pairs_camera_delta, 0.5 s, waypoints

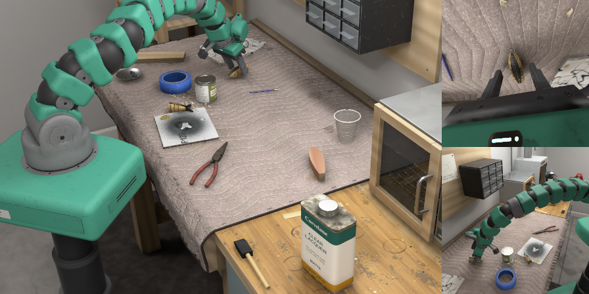R 55 -263 2203, 35 62 70, -67 -36 65, 56. Camera 980, -7 -85 -53

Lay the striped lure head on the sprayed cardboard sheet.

position x=+2 y=+9 z=+9 rotation rx=+0.1 ry=+0.5 rz=+0.1
